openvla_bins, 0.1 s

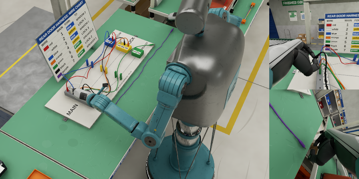R 264 -437 2204, 15 34 93, -88 -39 28, 6, tips 17 32 106, 18 62 108, 7 44 74. L -273 10 1704, -12 -10 99, 97 20 14, 0, tips 18 -35 106, 19 -55 108, 6 -45 63. Base. Camera 1443, -1 -64 -77

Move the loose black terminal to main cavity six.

128 128 128 128 128 128 15 128 128 128 128 128 128 128 128 128 129 128 131 134 128 127 0 128 128 128 128 128 128 128 128 128 128 128 128
